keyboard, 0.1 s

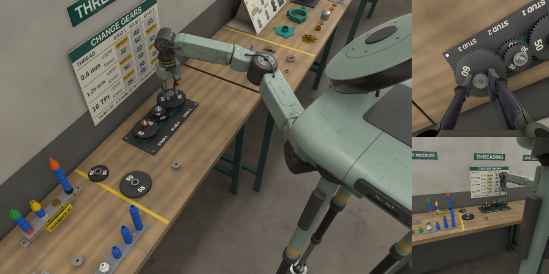R -146 927 1048, 0 100 0, -85 0 -52, 29. Base. Camera 1015, 0 76 65, 100 0 0

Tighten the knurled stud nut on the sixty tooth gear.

> e12 x10
